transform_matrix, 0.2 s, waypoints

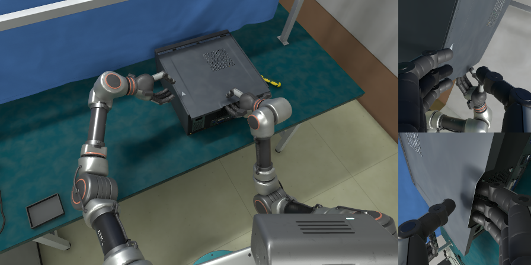R 660 -167 924, 73 29 -62, -57 -24 -79, 20, tips 0 -22 145, 23 20 146, 0 16 147, -23 16 147. L 744 56 976, 14 -86 -49, 35 -42 84, 30, tips 0 25 145, 23 -23 147, 0 -23 147, -23 -23 147. Base. Camera 103 187 1786, 46 -19 -87, -30 -95 5
right matrix: 0.377 -0.571 0.729 0.660 -0.926 -0.237 0.294 -0.167 0.005 -0.786 -0.618 0.924; gripper: 0.020; thumb: 0.000 -0.022 0.145; index: 0.023 0.020 0.146; middle: 0.000 0.016 0.147; ring: -0.023 0.016 0.147
left matrix: 0.927 0.347 0.144 0.744 0.290 -0.419 -0.861 0.056 -0.238 0.839 -0.489 0.976; gripper: 0.030; thumb: 0.000 0.025 0.145; index: 0.023 -0.023 0.147; middle: 0.000 -0.023 0.147; ring: -0.023 -0.023 0.147
base: 0.000 0.000 0.000

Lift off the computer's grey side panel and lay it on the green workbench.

right matrix: 0.377 -0.571 0.729 0.660 -0.926 -0.237 0.294 -0.167 0.005 -0.786 -0.618 0.926; gripper: 0.012; thumb: 0.000 -0.018 0.145; middle: 0.000 0.011 0.146; ring: -0.023 0.011 0.146
left matrix: 0.927 0.347 0.144 0.745 0.290 -0.419 -0.860 0.056 -0.238 0.839 -0.489 0.975; gripper: 0.031; index: 0.023 -0.024 0.147; middle: 0.000 -0.024 0.147; ring: -0.023 -0.024 0.147
